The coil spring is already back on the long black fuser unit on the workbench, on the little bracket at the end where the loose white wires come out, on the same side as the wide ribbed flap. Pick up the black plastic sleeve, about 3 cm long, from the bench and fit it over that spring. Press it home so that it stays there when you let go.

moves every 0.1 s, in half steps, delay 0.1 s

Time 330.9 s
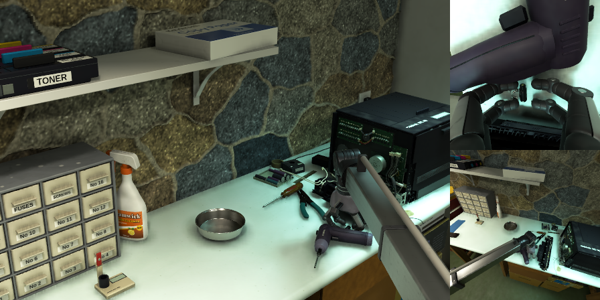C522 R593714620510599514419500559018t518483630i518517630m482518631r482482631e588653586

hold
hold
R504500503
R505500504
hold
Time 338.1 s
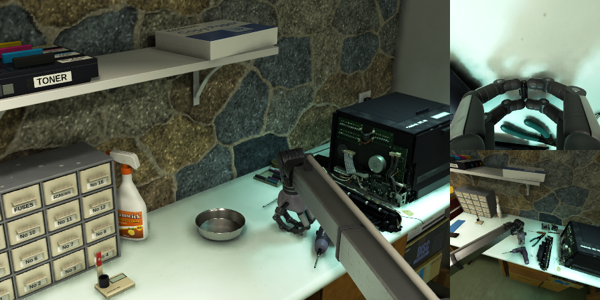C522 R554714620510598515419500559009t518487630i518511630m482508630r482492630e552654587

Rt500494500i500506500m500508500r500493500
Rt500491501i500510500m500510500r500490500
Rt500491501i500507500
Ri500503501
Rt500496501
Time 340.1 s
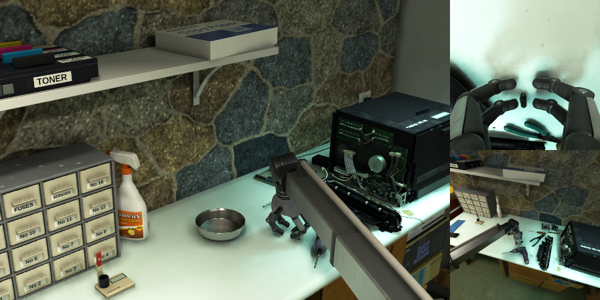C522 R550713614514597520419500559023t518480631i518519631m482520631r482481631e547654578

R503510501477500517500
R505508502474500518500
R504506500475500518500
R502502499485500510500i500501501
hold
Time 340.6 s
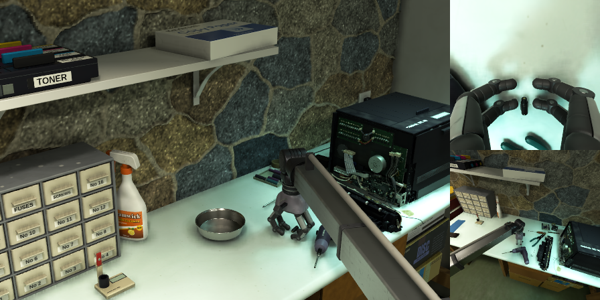C522 R550715614500600500419500559022t518481630i518519630m482519631r482481631e554653589

hold
Rt500503500i500497500m500497500r500503500
Rt500505500i500495500m500495500r500505500
Rt500505500i500495500m500495500r500505500
Rt500504500i500495500m500495500r500505500
Rt500503500i500495500m500495500r500505500
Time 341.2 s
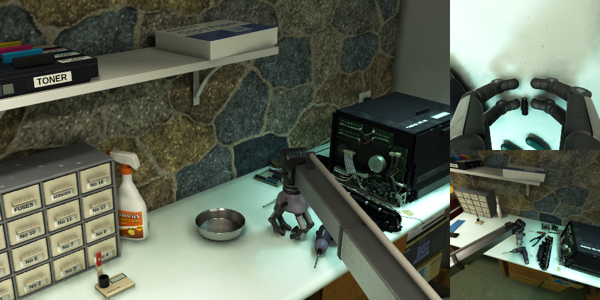C522 R550715614500600500419500559013t518485631i518515631m482515631r482486631e554653589

Rt500503500i500495500m500495500r500505500
Rt500503500i500495500m500499500r500500499
Rt500504500i500495500m500500499r500500499
Rt500504500i500495500
Rt500504500i500496500
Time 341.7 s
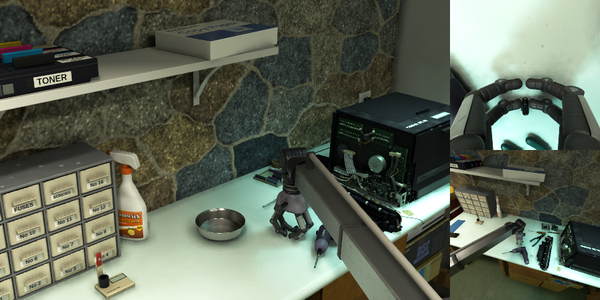C522 R550715614501600500419500559001t518491631i518507631m482513631r482487631e554653589

Rt500504500
Rt500500499i500499499m500499499
R501502502t500501498i500496497m500495498r500505498
hold
R500500500i500496498
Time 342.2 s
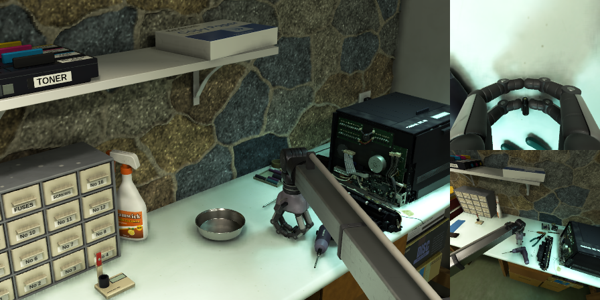C522 R550715614500600500419500559000t518492630i518505630m482512630r482488630e554654589

hold
hold
R500494500
R500482500e503482501
R500470500e503472501
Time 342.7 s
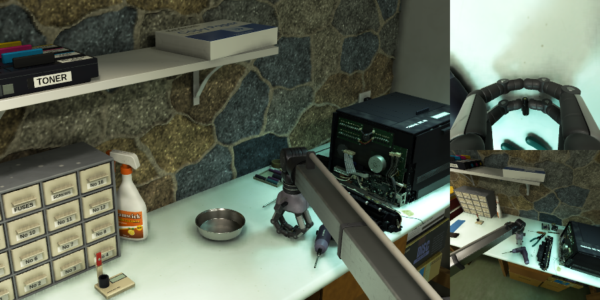C522 R550713614501600500419500559000t518492630i518505630m482512630r482488630e554652589

R500468500e503468501
R500510500e500502500
Re500524500
hold
hold
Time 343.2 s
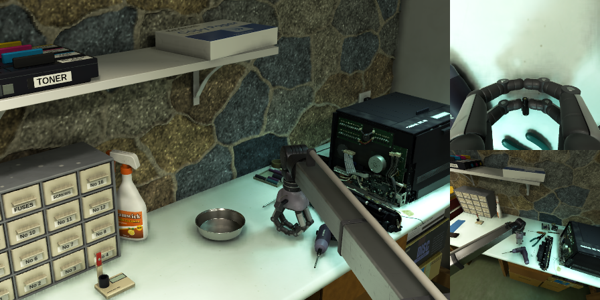C522 R550713614501600500419500559000t518492630i518505630m482512630r482488630e554652589

hold
Ri500498499m500498499r500503499
R500498500
R500488500e500488500
R500478500e500478500
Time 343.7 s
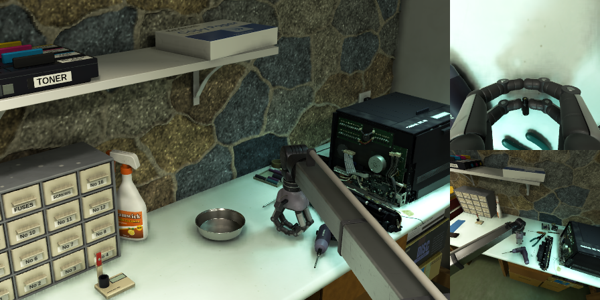C522 R550712614501600500419500559000t518492630i518505630m482512630r482488631e554650589

R500474500e500476500
hold
R500496500t500501499
hold
hold
R490500515505502506500
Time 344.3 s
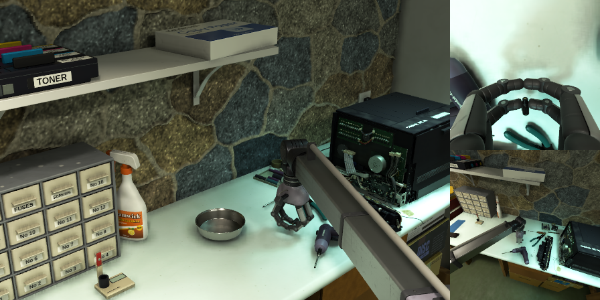C522 R550708614501600500419500559000t518492630i518505630m482512630r482488631e554647589

R476500531514506513500
R459496551523512522500
R444486570531516529500
R436474585537522537500
R434460594540526542500
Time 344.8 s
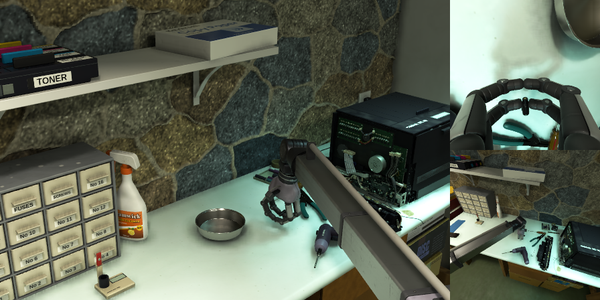C522 R538706630480595524430469565000t518492630i518505630m482512630r482488631e554647590

R436444597540530547500
R443432598539532549500m500497499
R453420595541534553500
R466410590540538554500
R484402585536540556500
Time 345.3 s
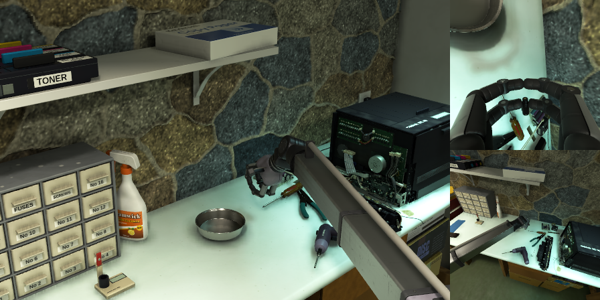C522 R522683659456559568483421558000t518492630i518505630m482512630r482488631e553647593

R498398578534540557500
R515396571533542559500
R531396563532542560500
R549400554531542558500
R558410546528542558500
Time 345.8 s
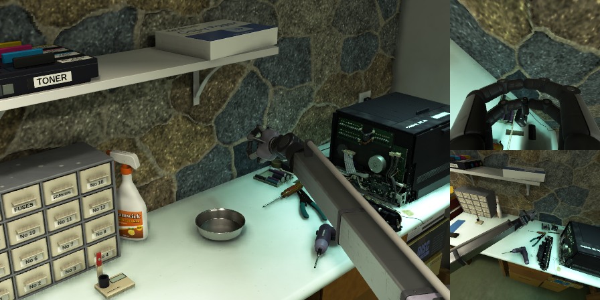C522 R530656678468514594547416529000t518492630i518505630m482512630r482488631e554647595

R549438528520532542500
R533464512513520525500
R523474506509514518500
R522476507508514516500
R522482507507514514500
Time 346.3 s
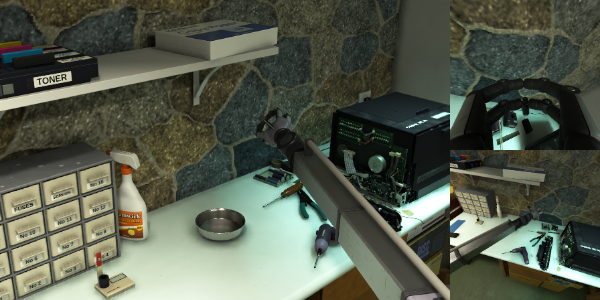C522 R539647681483500598567427512000t518492630i518505630m482512630r482488631e553647596

R523482506506512515500
R523482506507512517500
R548472504510524528500
R579466504517538545500
R600468497522546554500
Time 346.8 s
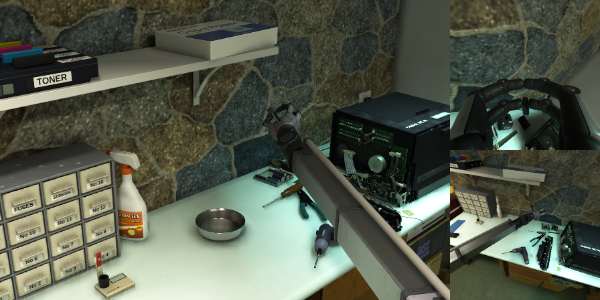C522 R551640683505489599584446490000t518492630i518505630m482512630r482488631e553647597

R611478487523548556500
R607492475522548554500
R597506469517548550500
R575512470513540538500
R552512475510528527500
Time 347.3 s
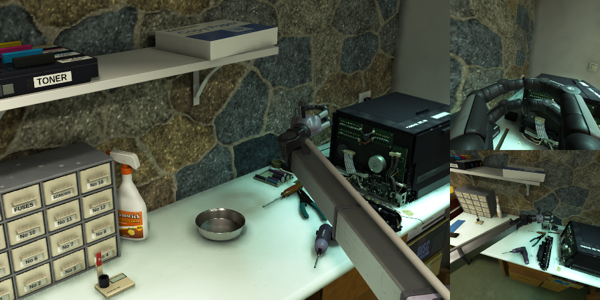C522 R581639675553487583584495446000t518492630i518505630m482512630r482488631e552647599

R530508484506516515500
R511504494501506506500
hold
hold
hold
R500504500
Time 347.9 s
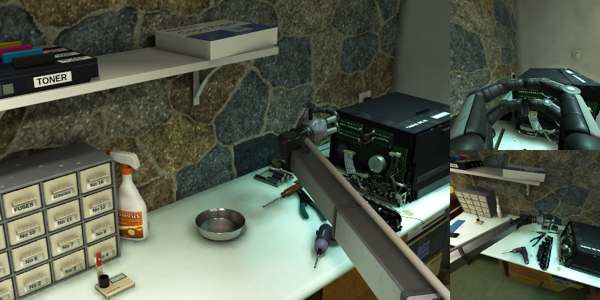C522 R584640674558488581581500442000t518492630i518505630m482512630r482488631e552647600

R500512500e498512501
R500524500e498526501
R500538500e498536501
R500546500e498542501
R500556500e498544501
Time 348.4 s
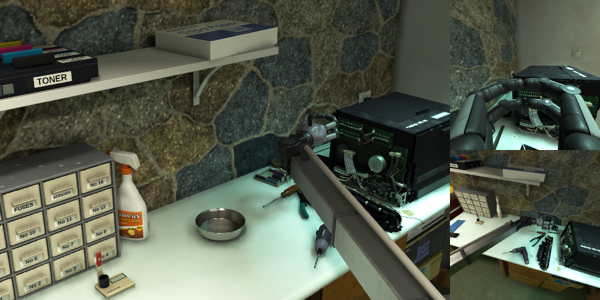C522 R584648674558489581581500442000t518492630i518505630m482512630r482488631e552655600

R500556500e498544501
R500550500e498542501
R500548500e498542501
R500548500e498542501
R500546500e498542501
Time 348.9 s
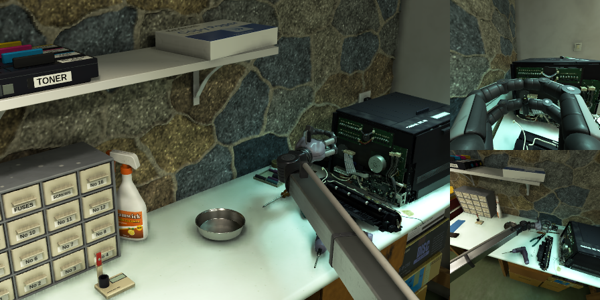C522 R584661674558490581581500442000t518492630i518505630m482512630r482488631e552667599

R500548500e498542501
R500548500e498542501
R500548500e498544501
R500548500e498544501
R501550502e498544501
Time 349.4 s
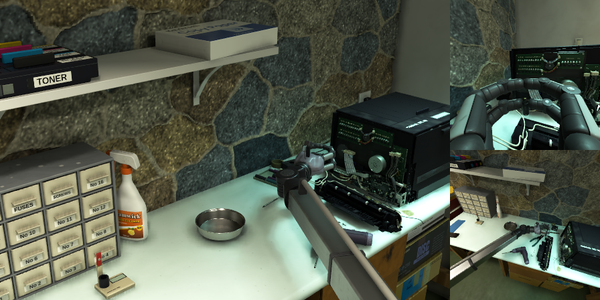C522 R583673674558490581581500442000t518492630i518505630m482512630r482488631e552680599

R501548502e499542503
R500546500e500542500
R500542500e500542500
R500534500e498542501
R500520500e500526500
